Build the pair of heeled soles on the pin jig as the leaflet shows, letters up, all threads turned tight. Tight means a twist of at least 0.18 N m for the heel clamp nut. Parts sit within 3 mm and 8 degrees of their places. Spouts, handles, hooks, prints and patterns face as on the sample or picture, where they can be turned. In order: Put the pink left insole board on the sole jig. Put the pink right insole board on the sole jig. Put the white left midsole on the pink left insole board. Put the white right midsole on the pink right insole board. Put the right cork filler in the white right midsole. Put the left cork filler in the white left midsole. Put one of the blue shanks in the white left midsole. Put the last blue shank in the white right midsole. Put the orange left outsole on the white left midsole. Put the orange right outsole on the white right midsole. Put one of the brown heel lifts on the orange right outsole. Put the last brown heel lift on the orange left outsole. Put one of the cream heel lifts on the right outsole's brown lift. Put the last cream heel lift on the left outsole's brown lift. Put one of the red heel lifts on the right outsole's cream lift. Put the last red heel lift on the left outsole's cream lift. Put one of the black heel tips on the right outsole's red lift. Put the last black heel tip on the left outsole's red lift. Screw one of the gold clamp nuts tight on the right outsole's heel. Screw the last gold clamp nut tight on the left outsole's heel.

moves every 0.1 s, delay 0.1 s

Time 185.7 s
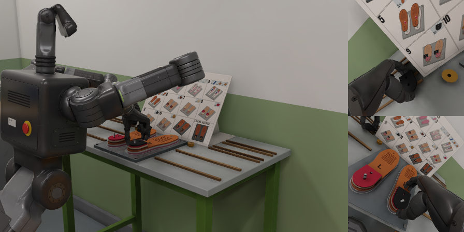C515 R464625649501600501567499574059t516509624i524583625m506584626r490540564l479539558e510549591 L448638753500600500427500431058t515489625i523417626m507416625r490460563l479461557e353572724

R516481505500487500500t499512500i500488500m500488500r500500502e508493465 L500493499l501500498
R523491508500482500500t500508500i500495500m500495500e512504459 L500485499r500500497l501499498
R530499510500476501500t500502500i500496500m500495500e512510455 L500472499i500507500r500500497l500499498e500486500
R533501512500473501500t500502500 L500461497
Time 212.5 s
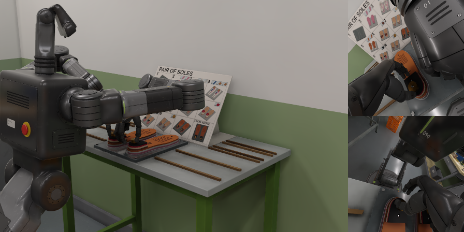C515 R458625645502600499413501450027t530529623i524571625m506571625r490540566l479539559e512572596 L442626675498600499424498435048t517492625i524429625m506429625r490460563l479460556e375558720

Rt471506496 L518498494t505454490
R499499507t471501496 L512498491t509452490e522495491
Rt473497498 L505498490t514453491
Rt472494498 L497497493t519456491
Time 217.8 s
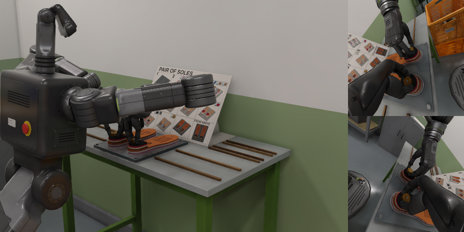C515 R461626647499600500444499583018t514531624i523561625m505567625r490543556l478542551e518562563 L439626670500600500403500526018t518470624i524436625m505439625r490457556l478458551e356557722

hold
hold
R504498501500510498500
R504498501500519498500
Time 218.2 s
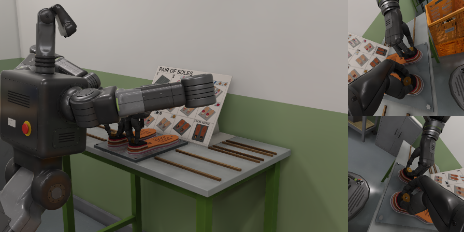C515 R461626647499600500445499583018t514531624i523561625m505567625r490543556l478542551e518562563 L439626669500600500403500526018t517470624i524436625m505438625r490457556l478458551e356557722

R504499501500524499500
R505499501500524499500t506533485i497481493m500479491e499496503 Lt493468485
R505499501500517499500
hold
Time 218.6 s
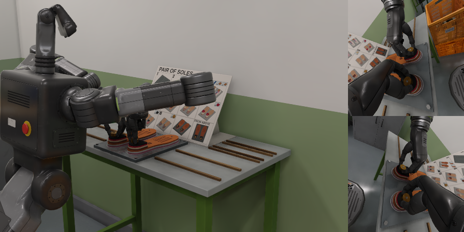C515 R460626647499600500471499596017t512532623i524561625m506568625r490543556l478542551e517561564 L439626669500600500403500526018t516470624i524436625m505438625r490457556l478458551e356557722

hold
Rt509534485m498478490
hold
R505499501499505498500
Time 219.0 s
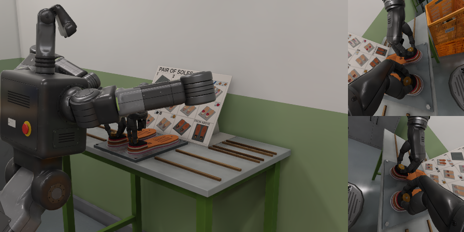C515 R460626647498600501474499597017t513532624i524560625m505567625r490543556l478542551e517560564 L439626669500600500403500525018t516470624i524436625m505438625r490457556l478458551e356557722

R505499501499512498500
R505499500500517498500
R506499500500520498500
R506499500500517498500
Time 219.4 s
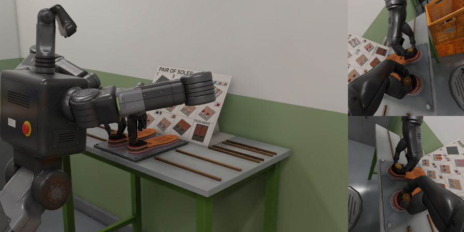C515 R460626647499600501489499599016t513532624i524560625m504567625r490543556l478542551e517561566 L439626669500600500403500525018t516470624i524436625m505438625r490457556l478458551e356557722

hold
hold
hold
R501499499500500500500
Rt509534485i496481492m501478490 Lt493468485m501515493
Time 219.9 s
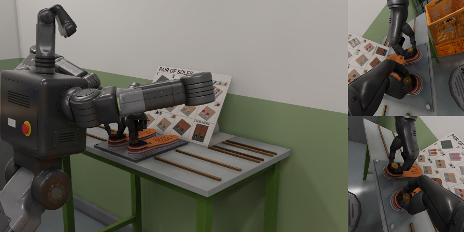C515 R460626647499600501499499600016t513532624i524560625m504567625r490543556l478542551e517562568 L439626669500600500403500526018t516470624i524436625m505438625r490457556l478458551e356557722

R501499499
hold
hold
R499499499500500500500
Rt510535484
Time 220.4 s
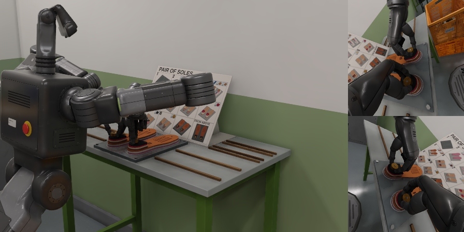C515 R460626647498600501499499600017t513531624i524559625m506567625r490543556l478542551e518562568 L439626669500600500403500525019t514470624i524437625m506437625r490457556l478458551e356557722

hold
hold
R503499499499501498500t509529488i497486494m499482492 L499498499500500500500t497474490i497515495m500512496
R506499499t504511497i499495498m500493498 Lt498490497i499506498m500505498
R506499499499501498500t500499500i500501500m500501500 L499499499500499500500t500501500i500499500m500500499
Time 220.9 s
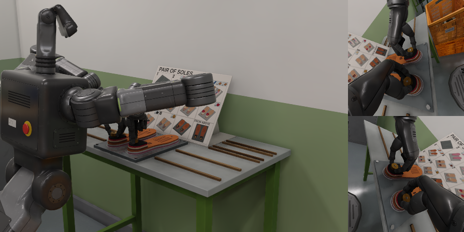C515 R460626647498600501499499600017t513531624i524559625m506567625r490543556l478542551e518562568 L439626669500600500403499525019t514470624i524436625m506437625r490457556l478458551e356557722

R506499499499500498500 Lm500499500
Rt500499500i499500500m500501500 L499499499500499500500t499502500i500499500m500499500
R505499500500499499500t500498500i499500500m500501500 L500499499500499500500t499502500i500499500m500499500
Rt500494499i499504499m500504499r500500501l500500501 Lt499506500i500496500m500496500r500500501l500500501
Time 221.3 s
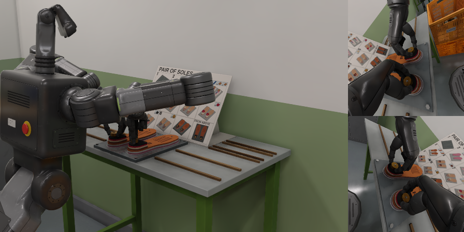C515 R461626647499600500498500600022t513529624i525563626m507570626r490543556l478542551e517561568 L439626669500600500403500523023t515472624i525433626m506434626r490457556l478458551e356557722

R505498500500499499500t501493500i499509499m500506499r500499502l500498504 L500498499500499500500t500505500i499495499m500494499r500502504l500502504
R504494500t502495500i499510499m500504499r500498506l500499503 L500493499m501494499r500501503l501503504
R503487500i498508500m499500500r500499504l500499504 L500487499i499499500m501497500r500502506l501501503
R502477499i499502500m500497500 L499477501m500500501r500500504l501502503
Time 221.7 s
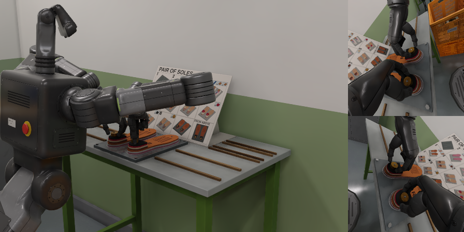C515 R462625647500600500496500600036t514522624i524572625m507575625r490541560l478541554e517560567 L439625669500600500402500522034t514477624i524428625m506428625r490459559l478460554e355556722

R504471496i500498500m500496500r500498503l501498504 L496471504r500500504l501502503
R513474491r500498504 L490474513m500501500r500500502l501501503
R524483485l501499503e497497461 L484482523t501500501r500500502
R536490479r500500502e495506449 L477490535r500500502
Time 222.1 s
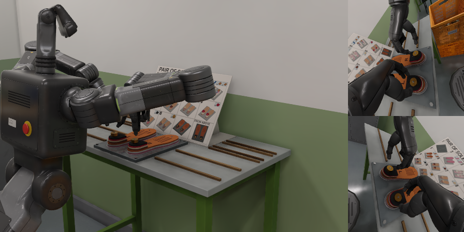C515 R466615645500600500496500600034t514522624i524571625m507571625r490539564l479539558e516556557 L437615673500600500402500522034t514478624i524429625m506429625r490459564l479462558e346553721

R543493475r500501501e492512443 L473493542l500500501
R546494473r500501501l500500501 L470494545r500501501l500500501
R546494473 L470494544r500501501
R544495475 L472495541
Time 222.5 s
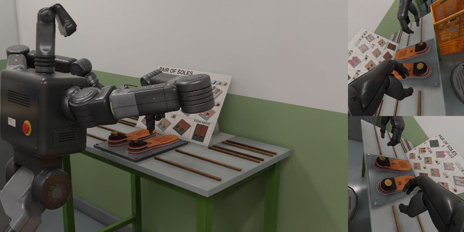C515 R480613637500600500496500600034t514522624i524571625m507571625r490540566l479539559e514560540 L428613687500600500402500522034t515478625i524429625m506429625r490459565l479462559e330557718

R538495478 L476495536
R529496484 L483496528
R518498490 L489498518
R508499495 L495499508
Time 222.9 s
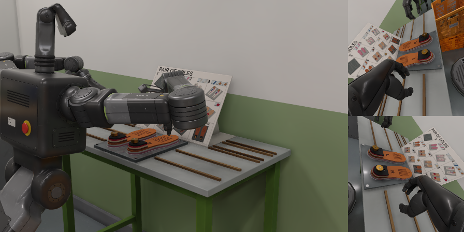C515 R495611628500600500496500600034t514522624i524571625m507571625r490540566l478539560e508566526 L418611702500600500402500522034t515477625i524429625m506429625r490460566l479462559e317564714

hold
L500499500
hold
hold
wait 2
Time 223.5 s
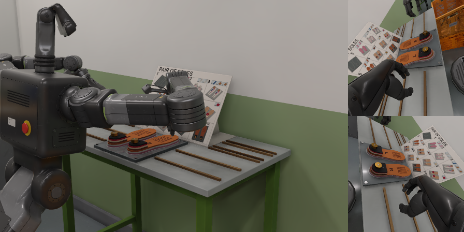C515 R498611626500600500496500600034t514522624i524571625m507571625r490540566l478539560e508567525 L417611704500600500402500522034t515477625i524429625m506429625r490460566l479462559e316564713

R499499502 L501499499
hold
L501499500
hold
hold
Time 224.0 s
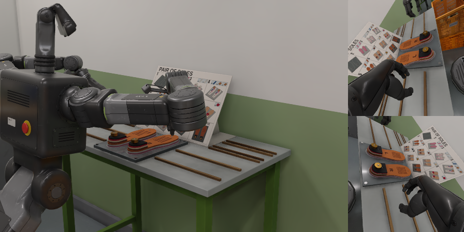C515 R497611627500600500496500600034t514522624i524571625m507571625r490540566l478539560e508567526 L417611704500600500402500522034t515477625i524429625m506429625r490460566l479462559e317564713

hold
hold
hold
hold
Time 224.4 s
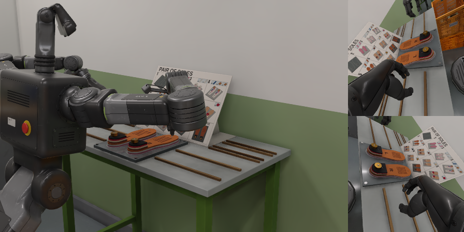C515 R497611627500600500496500600034t514522624i524571625m507571625r490540566l478539560e508567526 L417611704500600500402500522034t515477625i524429625m506429625r490460566l479462559e317564713

hold
hold
hold
hold
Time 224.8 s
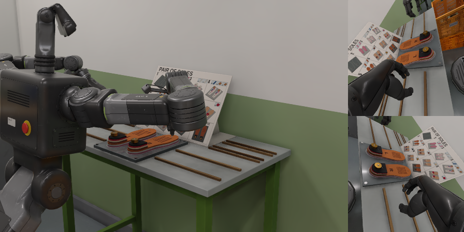C515 R497611627500600500496500600034t514522624i524571625m507571625r490540566l478539560e508567526 L417611704500600500402500522034t515477625i524429625m506429625r490460566l479462559e317564713

done
